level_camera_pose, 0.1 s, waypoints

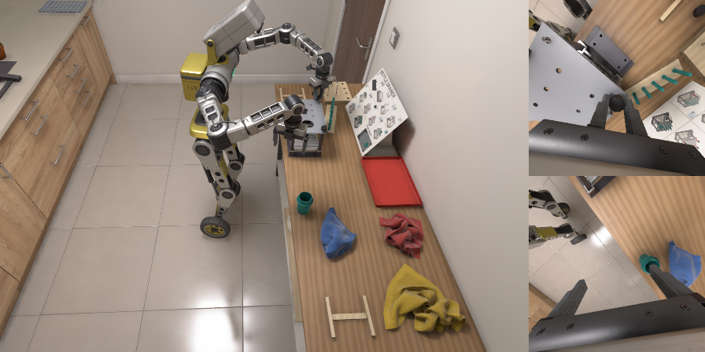R 131 956 986, 0 100 0, 93 0 -37, 110. L 309 1037 1443, 0 100 0, 86 0 51, 26. Base. Camera 1238, 2 76 65, 100 -3 0
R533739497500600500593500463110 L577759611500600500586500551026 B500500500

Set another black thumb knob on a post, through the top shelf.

R533739497500600500593500462110 L577761611500600500586500552000
